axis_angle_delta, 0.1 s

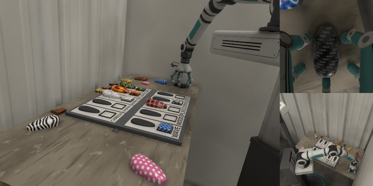R 699 -1 21, -1 0 -100, -41 -91 0, 89, tips 0 -52 147, 50 -16 147, 30 42 146, -31 42 147, -49 -16 147. Base. Camera -426 639 330, 91 -28 -31, -26 -96 9

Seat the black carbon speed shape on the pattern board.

position: 0.0 0.0 -0.6; rotation: -0.06 -0.91 0.41 0.2; gripper: 8.8; thumb: 0.0 0.0 0.0; index: 0.0 0.0 0.0; middle: 0.0 0.0 0.0; ring: 0.0 0.0 0.0; little: 0.0 0.0 0.0
